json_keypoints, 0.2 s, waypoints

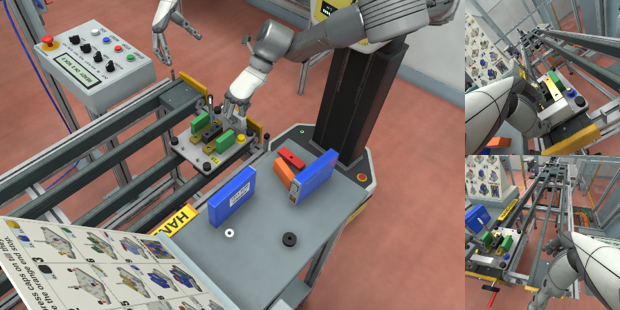R 564 -229 173, -25 46 -85, 96 -1 -29, 104, tips 9 -10 133, 25 112 135, 7 113 135, -11 113 131. L 555 10 77, 1 -2 -100, -99 -12 -1, 25, tips 15 -30 134, 26 -72 135, 7 -72 135, -11 -47 60. Base. Camera 1049 573 815, -41 -48 -78, -77 64 0
{"right": {"points": [594.6, -284.5, 274.4, 504.9, -227.9, 190.8, 623.1, -229.6, 154.3], "thumb": [8.8, -9.9, 133.1], "index": [24.9, 112.2, 134.9], "middle": [6.5, 112.7, 135.3], "ring": [-11.4, 113.1, 131.3]}, "left": {"points": [554.2, 12.4, 196.8, 532.7, 7.3, 76.7, 577.6, 13.0, 77.0], "thumb": [15.3, -30.3, 133.7], "index": [25.9, -71.6, 135.4], "middle": [7.2, -71.9, 135.1], "ring": [-10.8, -46.9, 60.2]}, "base": [0.0, 0.0, 0.000]}

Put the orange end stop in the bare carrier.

{"right": {"points": [594.4, -284.3, 274.5, 504.7, -227.9, 190.8, 622.9, -229.7, 154.4]}, "left": {"points": [556.3, 25.6, 215.6, 531.1, 24.8, 95.6, 580.8, 29.7, 95.6], "thumb": [14.4, -27.2, 133.7], "index": [25.9, -74.2, 135.3], "middle": [7.2, -74.6, 135.0], "ring": [-10.8, -44.3, 65.7]}}
